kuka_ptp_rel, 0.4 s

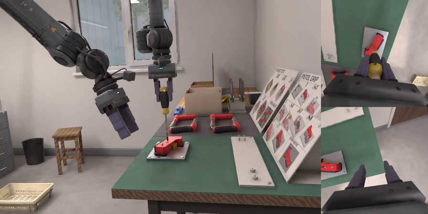R joints -29 56 -43 109 11 -34 -131, 210 -299 157, 41 7 -91, 17 -99 0, 52. L joints -1 6 -73 96 50 -91 129, 203 -42 211, 1 2 -100, -96 -27 -1, 33. Torso joints 729. Base. Camera 632 -927 350, -45 88 -17, 90 44 -6

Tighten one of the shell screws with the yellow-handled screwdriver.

L: PTP_REL {A1 -1.57, A2 2.86, A3 3.81, A4 3.10, A5 -21.28, A6 1.05, A7 -29.55}
L: GRIP(0.4)
